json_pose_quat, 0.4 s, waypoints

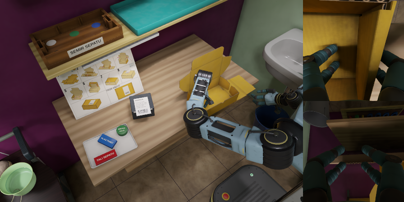R 380 -235 756, 79 -1 -62, 4 100 4, 30, tips 19 -23 131, 19 23 131, -19 23 131, -19 -23 131. L 514 96 778, 0 5 -100, 5 100 5, 58, tips 18 38 131, 19 -37 130, -19 -36 130, -19 38 131. Base. Camera -1 688 1786, 54 -32 -78, -56 -82 -5
{"right": {"position": [0.380, -0.235, 0.756], "rotation": [0.437, 0.024, 0.899, 0.008], "gripper": 0.030, "thumb": [0.019, -0.023, 0.131], "index": [0.019, 0.023, 0.131], "middle": [-0.019, 0.023, 0.131], "ring": [-0.019, -0.023, 0.131]}, "left": {"position": [0.514, 0.096, 0.778], "rotation": [0.000, 0.025, 0.999, 0.024], "gripper": 0.058, "thumb": [0.018, 0.038, 0.131], "index": [0.019, -0.037, 0.130], "middle": [-0.019, -0.036, 0.130], "ring": [-0.019, 0.038, 0.131]}, "base": [0.000, 0.000, 0.000]}

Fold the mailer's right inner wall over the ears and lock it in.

{"right": {"position": [0.413, -0.236, 0.724], "rotation": [0.461, 0.023, 0.887, 0.007], "thumb": [0.018, -0.024, 0.131], "middle": [-0.019, 0.024, 0.130]}, "left": {"position": [0.515, 0.097, 0.771], "rotation": [0.004, 0.022, 0.999, 0.033], "gripper": 0.060, "index": [0.019, -0.039, 0.131], "middle": [-0.019, -0.040, 0.131]}, "base": [0.000, 0.000, -0.001]}
